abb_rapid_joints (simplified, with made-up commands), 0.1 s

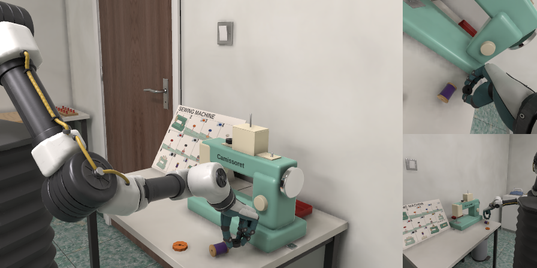R joints -10 39 88 20 -45 31, 391 -503 50, 0 0 -100, 92 -39 0, 20, tips 15 26 125, 24 61 125, 7 61 126, -10 42 56, -22 41 51. Torso joints 400. Base. Camera -429 -879 559, 84 49 -24, 51 -86 1
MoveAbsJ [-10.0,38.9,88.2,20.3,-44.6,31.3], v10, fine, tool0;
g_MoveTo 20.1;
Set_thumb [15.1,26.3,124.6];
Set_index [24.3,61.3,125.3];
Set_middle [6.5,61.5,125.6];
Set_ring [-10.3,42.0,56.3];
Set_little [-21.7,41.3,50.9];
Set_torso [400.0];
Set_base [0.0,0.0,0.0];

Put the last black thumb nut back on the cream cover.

MoveAbsJ [-10.0,39.0,88.2,20.3,-44.6,31.3], v10, fine, tool0;
g_MoveTo 5.3;
Set_thumb [16.1,41.2,120.6];
Set_index [23.1,54.9,123.5];
Set_middle [5.9,55.1,123.3];
Set_ring [-10.6,42.2,56.1];
Set_little [-21.3,41.4,50.7];
Set_base [0.2,0.1,0.0];
